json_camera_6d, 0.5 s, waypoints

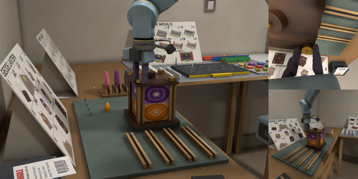R 28 -31 885, 0 96 29, 61 23 -76, 30. Base. Camera 406, 0 -96 -29
{"arm": {"position": [0.028, -0.031, 0.885], "rotation": [0.790, -0.177, 0.587, 0.614, 0.227, -0.756], "gripper": 0.030}, "base": [0.000, 0.000, 0.000]}

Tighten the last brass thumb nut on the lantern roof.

{"arm": {"position": [0.032, -0.035, 0.898], "rotation": [-0.177, -0.288, 0.941, 0.984, -0.052, 0.169], "gripper": 0.030}, "base": [0.000, 0.000, 0.000]}
